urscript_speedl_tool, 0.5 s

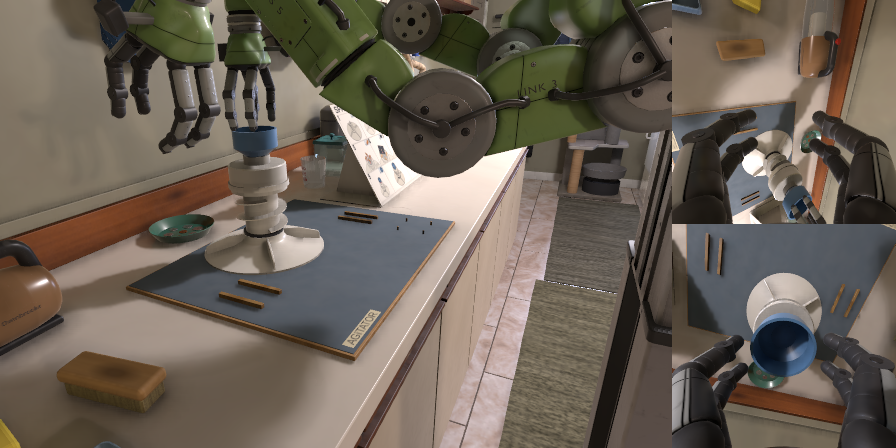R -161 106 849, 0 100 0, -17 0 -98, 89, tips 19 -52 147, 18 52 147, -18 53 147, -18 -53 147. L -219 67 532, -42 88 22, -78 -47 41, 62, tips 19 39 146, 18 -39 146, -18 -39 146, -18 39 147. Base. Camera 1299, -1 36 93, 100 3 0

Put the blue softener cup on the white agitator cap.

speedl(in_tool([0.000, 0.000, -0.005, 0.00, 0.00, 0.00]), a=5) # right
rq_move(75) # right
set_thumb([0.000, 0.000, 0.000]) # right
set_index([0.000, 0.000, 0.000]) # right
set_middle([0.000, 0.000, 0.000]) # right
set_ring([0.000, 0.000, 0.000]) # right
speedl(in_tool([0.000, 0.000, 0.000, 0.00, 0.00, 0.00]), a=5) # left
rq_move(130) # left
set_thumb([0.000, 0.000, 0.000]) # left
set_index([0.000, 0.000, 0.000]) # left
set_middle([0.000, 0.000, 0.000]) # left
set_ring([0.000, 0.000, 0.000]) # left
set_base([0.000, 0.000, 0.000])
